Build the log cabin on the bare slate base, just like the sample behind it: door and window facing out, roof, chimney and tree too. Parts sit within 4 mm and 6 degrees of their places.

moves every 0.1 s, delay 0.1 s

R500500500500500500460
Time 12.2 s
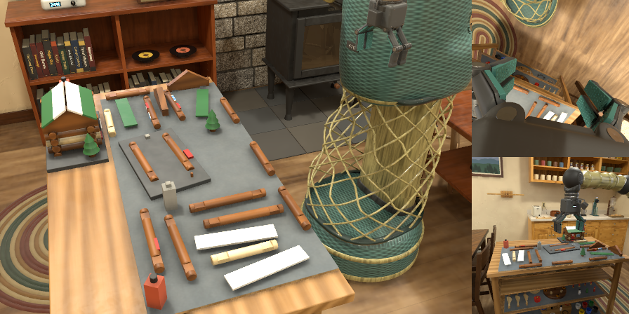C535 R594624544500600500547500412112e517566636

R497497500500502500460
R492493500500505500460
R480501500500513500460
R466516500500523500473
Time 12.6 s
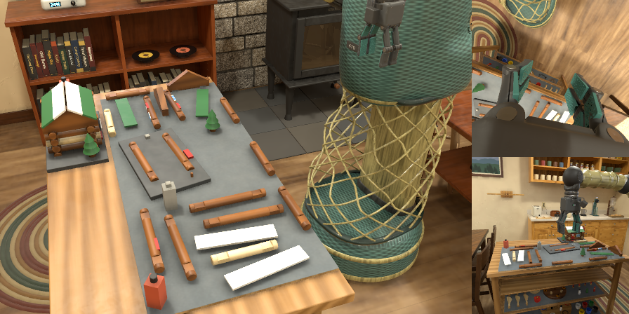C535 R589624544500600500538500407055e516565639

R456529500500529500500
R452536500500532500500
R453540500500533500500
R453541500500532500500
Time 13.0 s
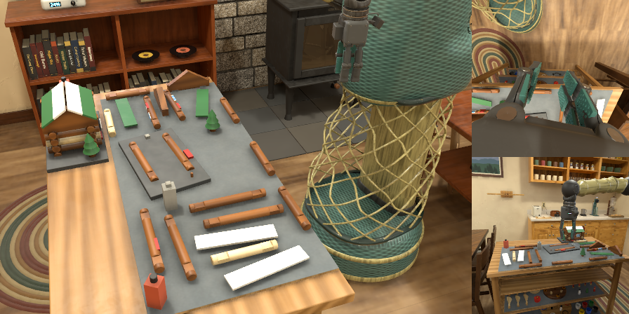C535 R569639545500600500491500400044e508568647

R453542499500532500500
R453543499500532500500
R454543500500531501500
R454544500500531501500
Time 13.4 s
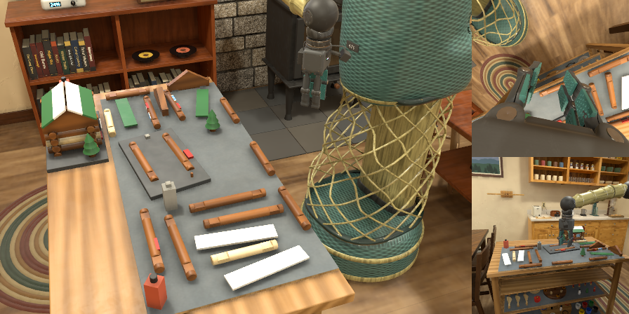C535 R548658545500600501445501417044e502574652

R455543500500530501500
R456544500499530501500
R457544499499529500500
R461541500500526500500
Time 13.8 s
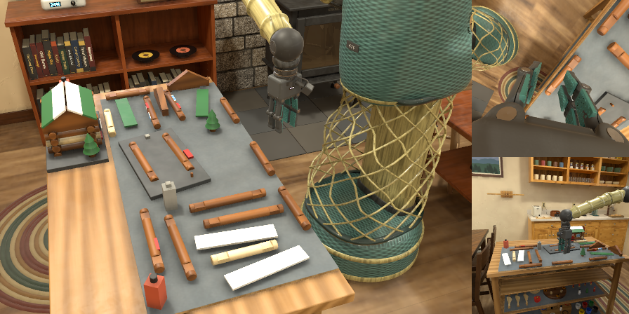C535 R530676546500600500416500446044e498579654

R470533500500520501500
R482523500499513501500
R492513500499507501500
R498505500
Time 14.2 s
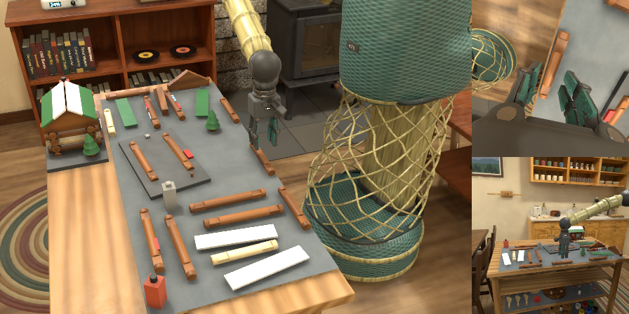C535 R518690546500600500404500471044e495586654

hold
hold
hold
hold
R500510499
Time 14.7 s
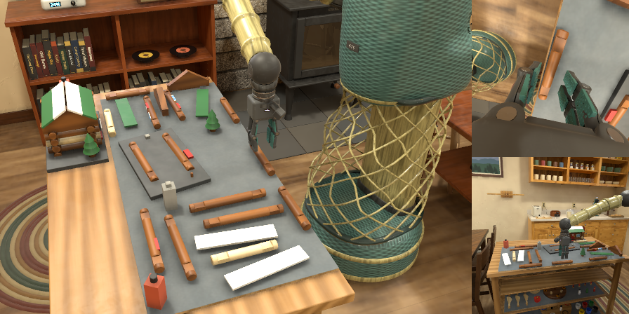C535 R518690546500600500404500471044e495586654

R500520498501499500500
R501524498
R501523499
R501517500
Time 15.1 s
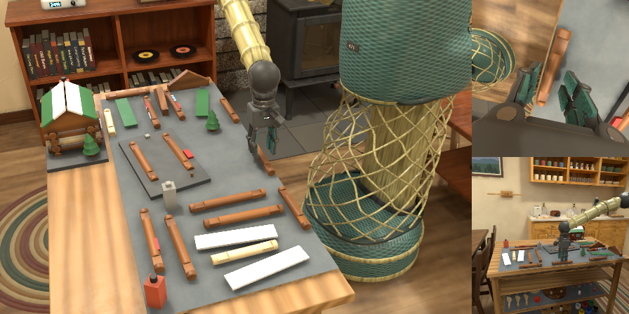C535 R518697545500600501404500470044e495590652

R500511500
R500506500
R500502500500500500472
hold
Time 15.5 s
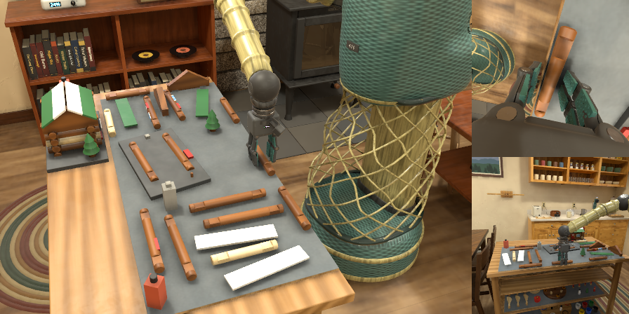C535 R519703545500600501404500470044e494593650

hold
hold
R500498500
R499490500
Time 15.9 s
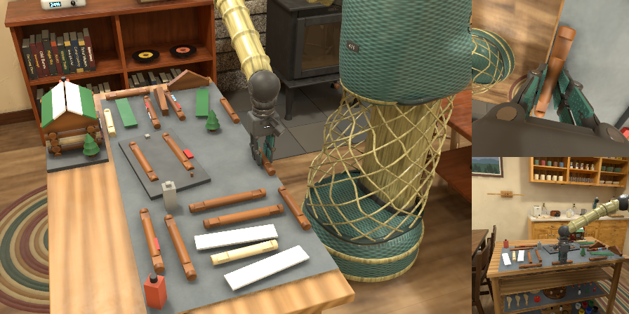C535 R519702545500600501404500470023e494593650

R496481501500502500500
R479477505500511500490
R459478509500519500500
R445483511500525499500
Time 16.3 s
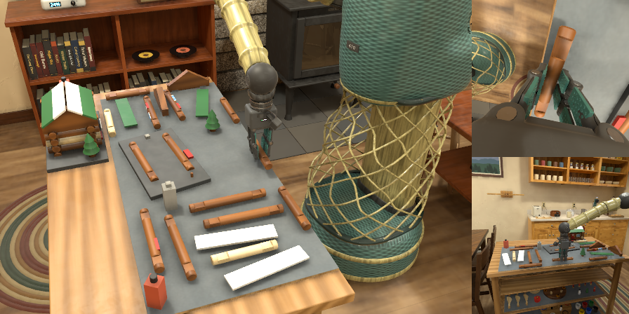C535 R512694547500600501402500482022e493588656

R438490512500529500500
R435493513500531501500
R436495514500530500500e494498515
R435497514500530501500e495501512
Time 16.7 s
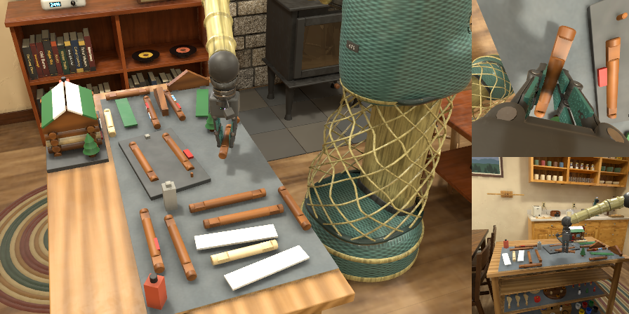C535 R488690552501600500402501520022e490588663

R435499513500530501500e495505509
R434500513500531501500e495508506
R435501513500531501500
R438503513501529501500
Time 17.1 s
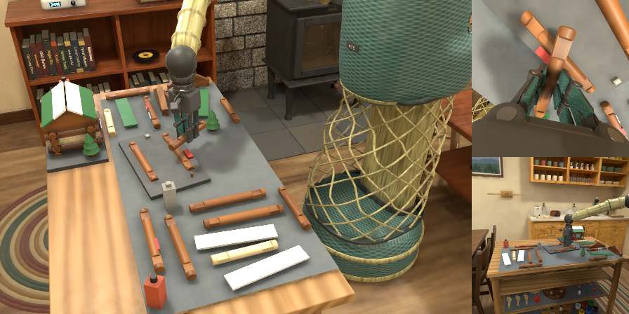C535 R456689560501600500426501567022e487592668

R445505511501526501500
R460507507500519501500
R476508504500512501500
R490504502
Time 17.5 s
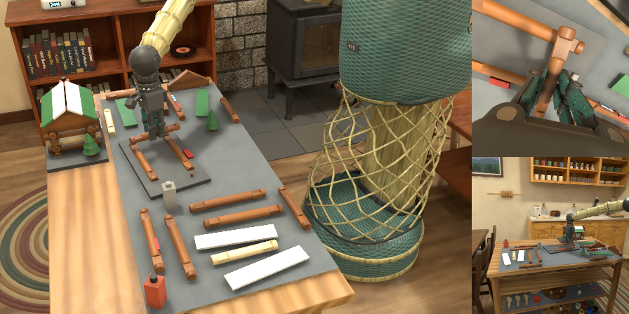C535 R435691565502600500451501587022e486597667

R498501500500501501500
hold
hold
hold
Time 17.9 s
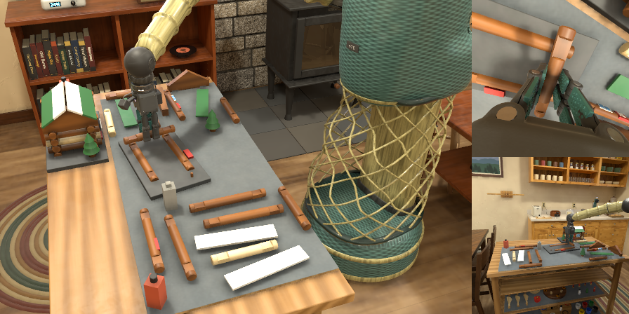C535 R433693566500600500455500589022e486598666

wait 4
R502505501
R503511503500501500500
R501512502
R500509501
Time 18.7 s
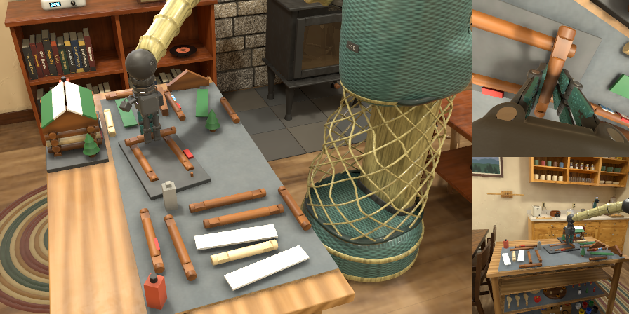C535 R433696566500600500456500590022e485600667

R500507500
R501506500
hold
R500502500
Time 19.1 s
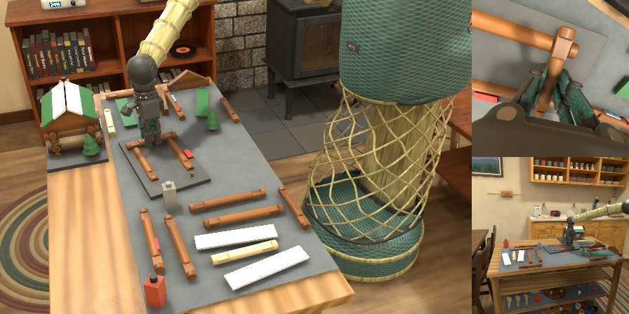C535 R433699566500600500456500590022e485601666

hold
hold
R500500500
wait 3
R500500500500500500510
hold
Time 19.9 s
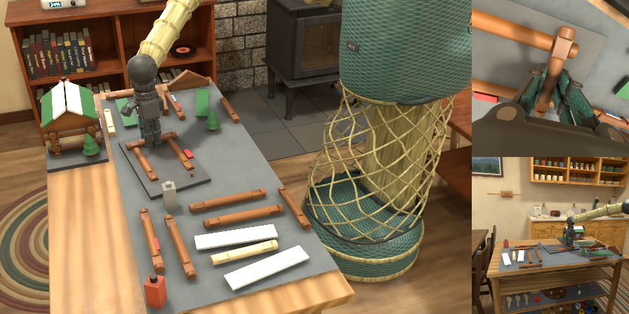C535 R433699566500600500456500590024e485601667

hold
hold
R501496499
R501488499
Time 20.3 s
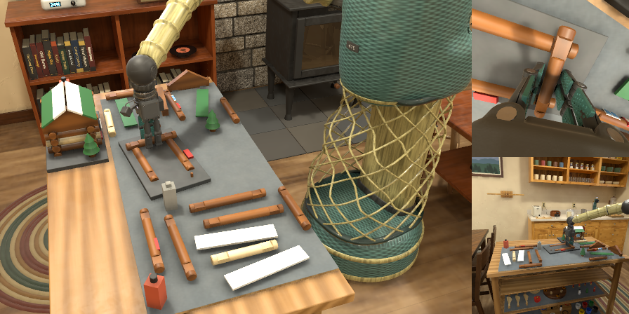C535 R433698566500600500456500590033e485601667

R499477504
R494465514
R489462527500501500500
R482472543500502499500
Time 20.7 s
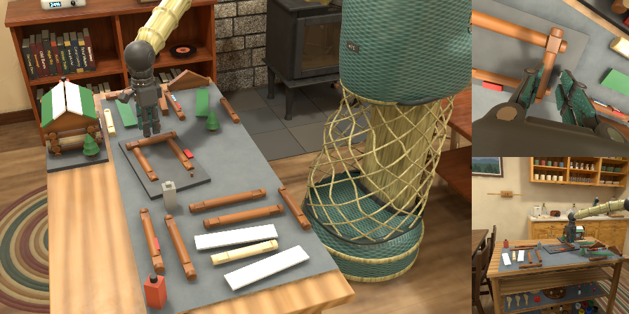C535 R431685573500600500457500590033e485593674

R476484555500502499503
R474494560500502500500
R475498560500502500500
R476501559500502500500
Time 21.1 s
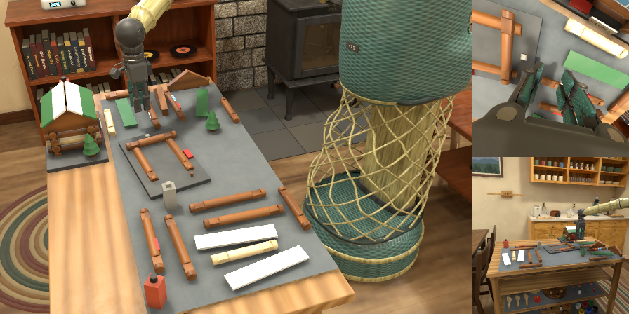C535 R422681595500600500459501591036e483589690

R476503560501502500500
R475505561501503500500
R475506560
R475508559500502500500
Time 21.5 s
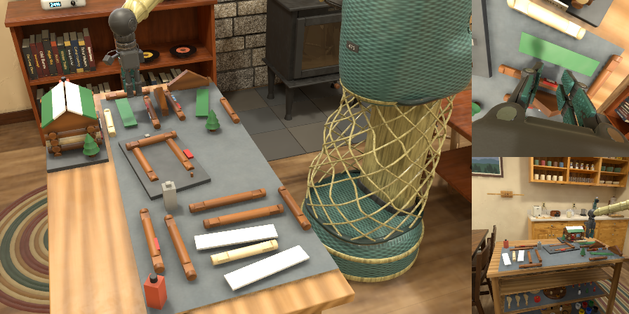C535 R412683622500600500462500593036e481589711

R476509557500502500500e501505535
R478510554501502500500
R481510546501502500500
R487510532
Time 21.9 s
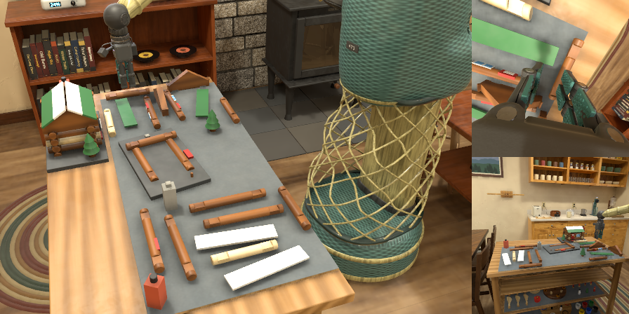C535 R402687647501600500465500594036e482592727

R493508518
R498504506
hold
R501499499
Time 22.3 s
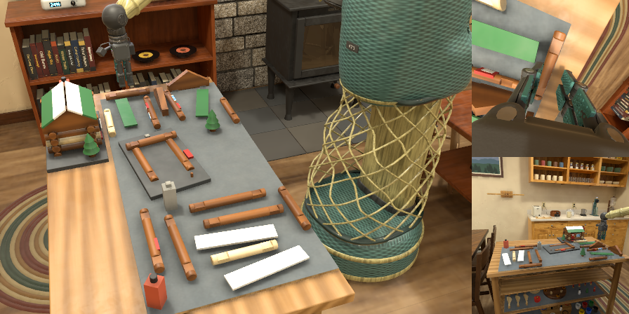C535 R399690654501600500466500594036e482595732

hold
R500500500500501500495
hold
hold
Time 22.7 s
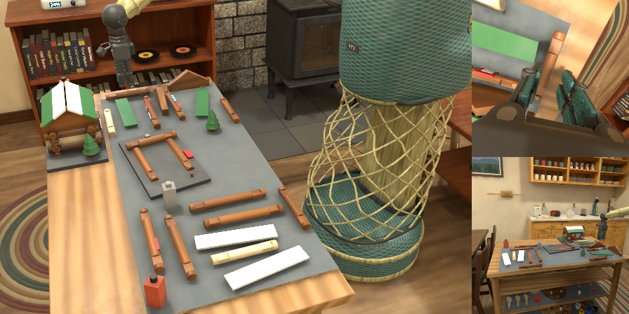C535 R399690654501600500466500594036e482594732

hold
hold
hold
R502503499
R504511496500503500500
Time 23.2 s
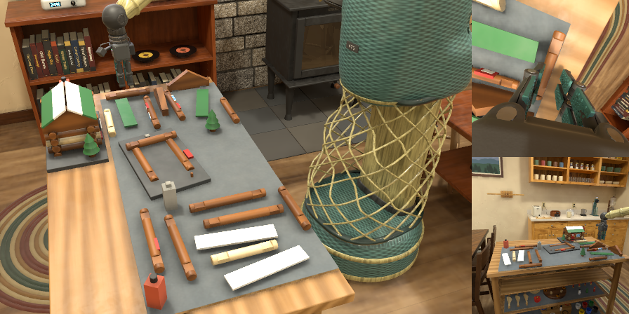C535 R399690654501600500466500594031e482595732

R504519495500504500500
R502523496
R501521499500501500500
R501516500
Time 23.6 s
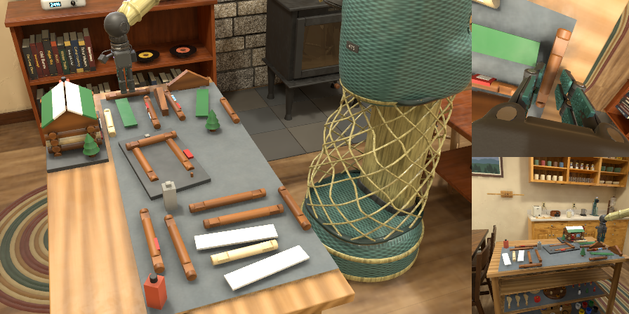C535 R400699653501600500470500595031e480598730

R501509500
R501503499
R501500499500500500485
hold
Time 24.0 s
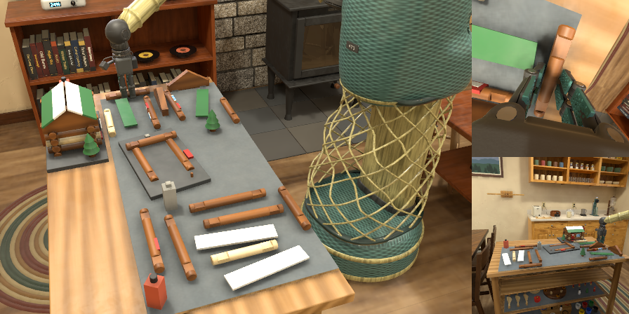C535 R400703653501600500470500596031e480600730

hold
hold
R500496500
R501488499
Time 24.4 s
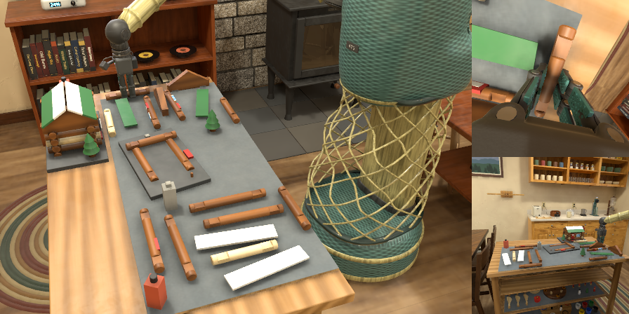C535 R400702653501600500470500596023e480600730

R503476495500500501490
R507463485
R512458473501499500500
R518463459501498499500
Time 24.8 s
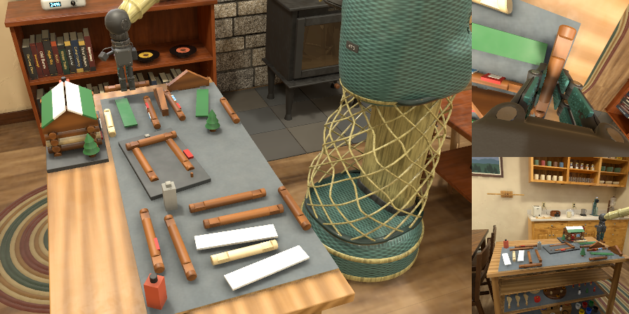C535 R403688646500600500470500595022e482592728

R522473449
R524483445500498500500
R526490443500497500500
R527495442
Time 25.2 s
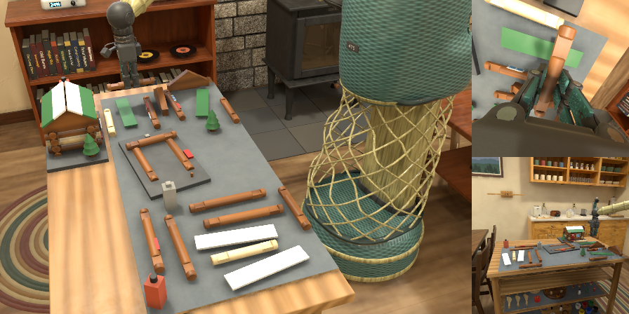C535 R411680626500600501467500594022e482588718

R526498442499498500500
R526500442499498500500
R526502442500498500500
R527505442500497500500
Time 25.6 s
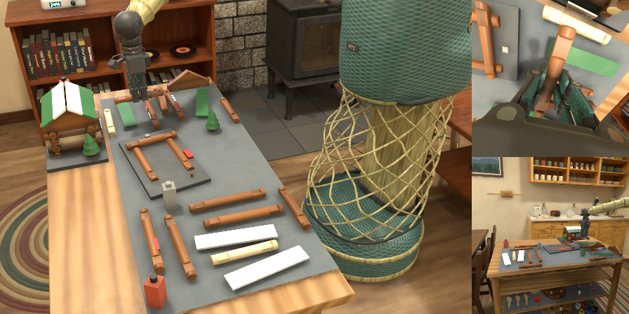C535 R424679596501600501464500593022e483587694

R526506442
R526506442499498500500
R526508443499498500500
R526509443499498501500
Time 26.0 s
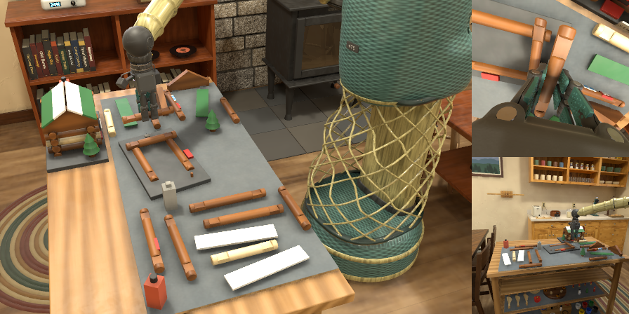C535 R433682574501600501461500592022e485590678

R526510443500498501500e515513450
R525510443500498500500e519514448
R525512444499498500500e520517450
R523512448499498501500e519521455
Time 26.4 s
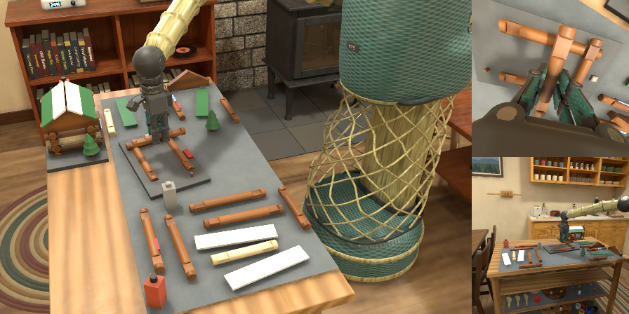C535 R444686548501600501458500591022e491597655

R519512457499498501500e517522462
R513511470e514516473
R508509484
R503503494
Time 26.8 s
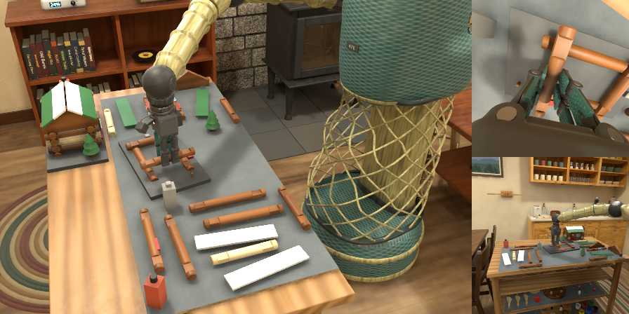C535 R451692530500600500456500590022e499606636

R500500499500499500500
hold
hold
R501506501
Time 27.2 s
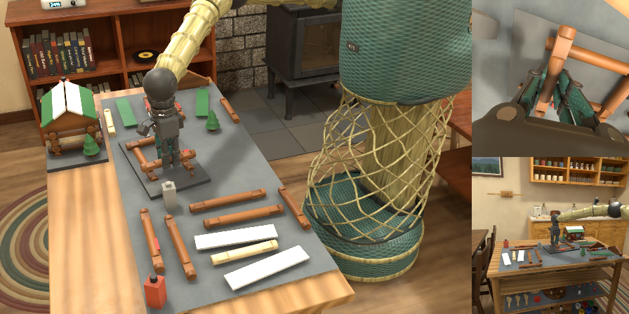C535 R451692530501600500456500590022e499607636

R501511502
R501512501
R500509500
R501508500
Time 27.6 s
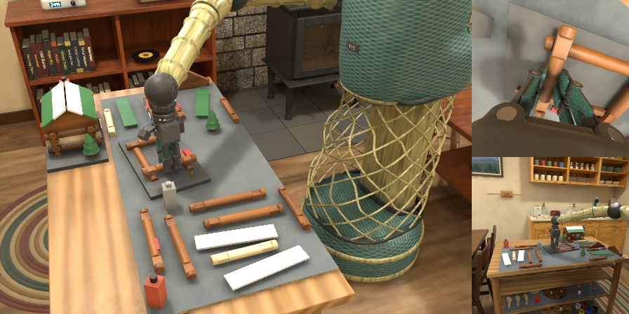C535 R451697530501600500456500590022e499609636

R501507500
R500505500
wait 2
R500500500
hold
